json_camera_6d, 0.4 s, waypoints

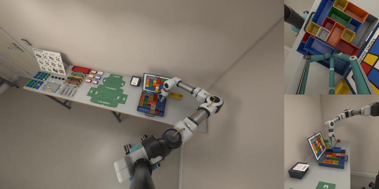R 204 63 1149, -13 54 83, 25 -80 55, 0, tips 0 -8 198, 4 3 199, -4 3 199. Base. Head -25 60. Camera 1983, 0 -49 -87
{"arm": {"position": [0.204, 0.063, 1.149], "rotation": [-0.960, -0.279, 0.033, 0.250, -0.796, 0.551], "gripper": 0.000, "thumb": [0.000, -0.008, 0.198], "index": [0.004, 0.003, 0.199], "middle": [-0.004, 0.003, 0.199]}, "base": [0.000, 0.000, 0.000], "head": [-0.441, 1.053]}

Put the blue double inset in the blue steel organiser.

{"arm": {"position": [0.199, 0.093, 1.199], "rotation": [-0.956, -0.290, 0.039, 0.258, -0.775, 0.577], "gripper": 0.014, "thumb": [0.000, 0.007, 0.192], "index": [-0.015, -0.008, 0.189], "middle": [0.014, -0.008, 0.189]}, "base": [0.000, 0.000, 0.000], "head": [-0.441, 1.053]}
